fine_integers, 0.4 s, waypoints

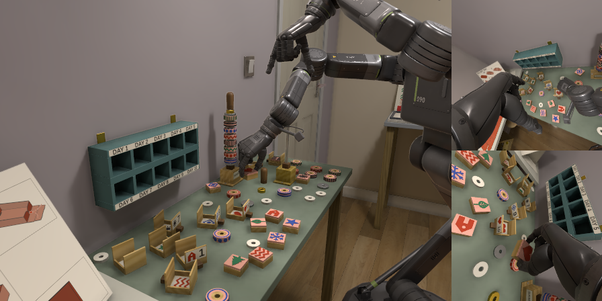R 625 -92 119, 13 -29 -95, 90 43 -1, 25, tips 15 18 124, 16 72 126, 7 45 62, -10 42 56, -22 41 51. L 541 21 450, 0 0 -100, -100 0 0, 72, tips 15 12 123, 15 -105 124, 6 -43 74, -10 -40 66, -21 -39 59. Base. Camera 855 898 499, -15 -95 -29, -99 16 -1
62523,-9209,11934,15292,24222,-2561,2499,1525,1848,12418,1587,7210,12560,660,4484,6247,-1038,4192,5610,-2187,4138,5110,54114,2121,44955,22221,-22194,-33,7170,1510,1230,12299,1547,-10549,12380,598,-4333,7401,-972,-4007,6623,-2109,-3870,5945,0,0,0

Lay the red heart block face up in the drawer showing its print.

66311,-3613,9254,9388,26767,-1548,968,1622,3363,12137,1735,5686,12239,662,4486,6238,-1060,4214,5604,-2142,4140,5094,54117,2151,44961,22222,-22196,-44,7157,1502,1194,12310,1568,-10563,12422,598,-4332,7390,-976,-4015,6620,-2085,-3870,5926,-6,2,-2
